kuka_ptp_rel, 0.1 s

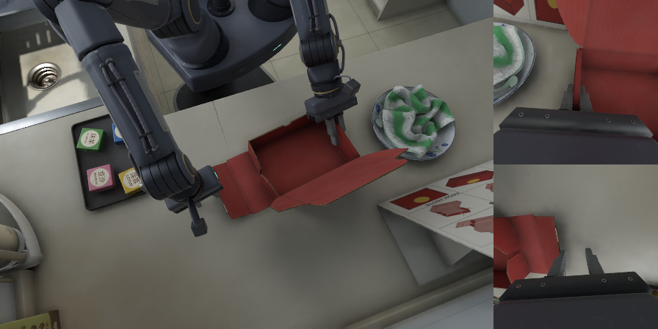R joints 40 26 19 88 -19 62 -3, 456 -407 30, 4 18 -98, -21 -96 -19, 37. L joints -68 57 -45 105 -6 -1 35, 538 -60 25, 69 -14 -71, -21 -98 0, 9. Torso joints 394. Base. Camera 659 -453 748, -27 22 -94, 63 78 0

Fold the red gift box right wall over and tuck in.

R: PTP_REL {A1 1.72, A2 0.18, A3 1.20, A4 -1.09, A5 3.58, A6 1.74, A7 -2.31}
R: GRIP(37.7)
L: GRIP(4.6)
